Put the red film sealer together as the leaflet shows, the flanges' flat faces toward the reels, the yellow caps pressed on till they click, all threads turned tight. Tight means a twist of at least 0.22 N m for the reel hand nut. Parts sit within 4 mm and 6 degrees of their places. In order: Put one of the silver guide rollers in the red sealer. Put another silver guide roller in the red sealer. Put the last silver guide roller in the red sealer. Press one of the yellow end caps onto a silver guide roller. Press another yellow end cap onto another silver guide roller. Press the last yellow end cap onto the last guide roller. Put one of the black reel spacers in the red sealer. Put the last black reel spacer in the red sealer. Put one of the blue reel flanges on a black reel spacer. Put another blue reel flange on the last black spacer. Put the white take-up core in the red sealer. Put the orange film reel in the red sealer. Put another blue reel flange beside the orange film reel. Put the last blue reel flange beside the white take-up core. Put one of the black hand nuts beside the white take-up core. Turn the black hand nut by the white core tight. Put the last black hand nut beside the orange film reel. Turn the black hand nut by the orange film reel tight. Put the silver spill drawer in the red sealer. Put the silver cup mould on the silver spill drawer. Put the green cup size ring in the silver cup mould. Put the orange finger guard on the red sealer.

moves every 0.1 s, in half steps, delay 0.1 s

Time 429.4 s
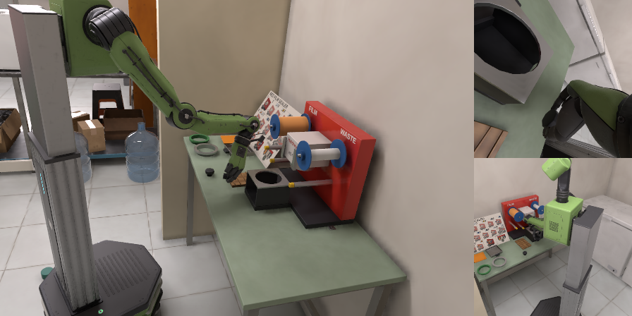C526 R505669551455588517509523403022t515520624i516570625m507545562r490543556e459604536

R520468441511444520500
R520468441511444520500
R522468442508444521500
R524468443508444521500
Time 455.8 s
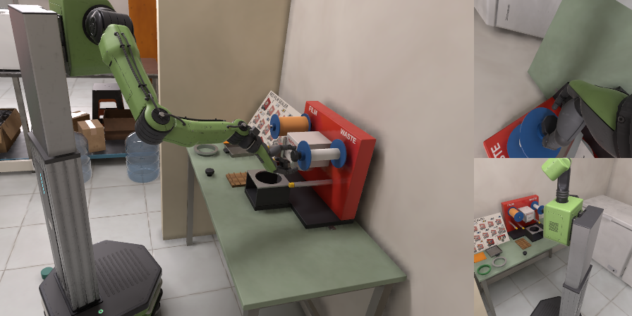C526 R558627513596499526512590458034t514512624i515578625m506543574r490540566e449589476

R492460527499500497500t501503500
R488480547500500500500t499499500
R487504553500498504500
R490524546502496505500i499494500
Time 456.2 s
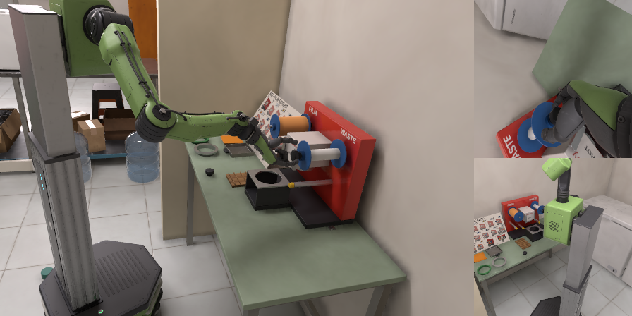C526 R557622517597499525512590457033t516516624i516586626m506543574r490540566e449591479

R493538530505496504500i498489500
R498542504503498503500i500490499
R506540472i500497500
R509514467i500501500
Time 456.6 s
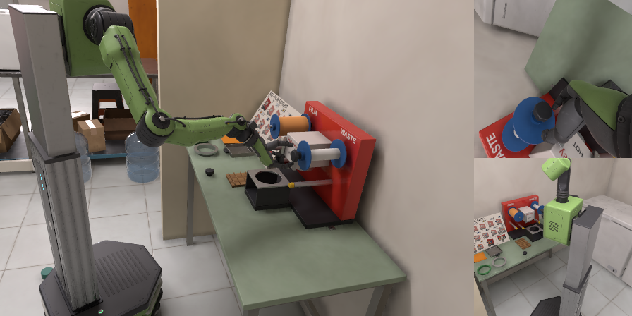C526 R556630521596502527510591459029t515515625i515576625m506543574r490540566e448595482

R505476480500502496500
R501466492i500502500
R498482499
hold
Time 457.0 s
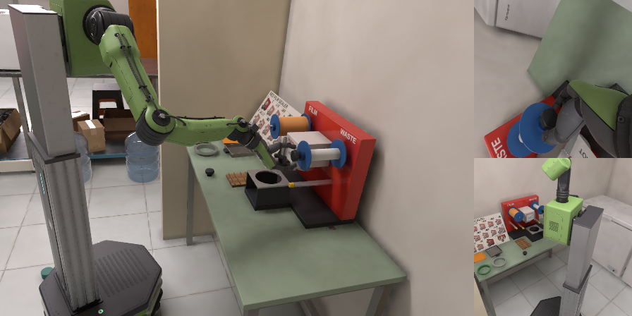C526 R557627517596500527512590459031t515515625i515578625m506543574r490540566e448592479

hold
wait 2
R500498500
R501498498498500499500
hold
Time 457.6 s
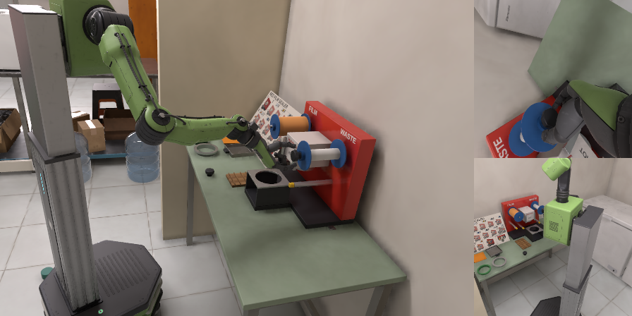C526 R557626517596500527512590458031t515515625i515578625m506543574r490540566e448592479

R500500500500500500500
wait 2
Rt500505500i500495500
hold
Rt500505500i500495500
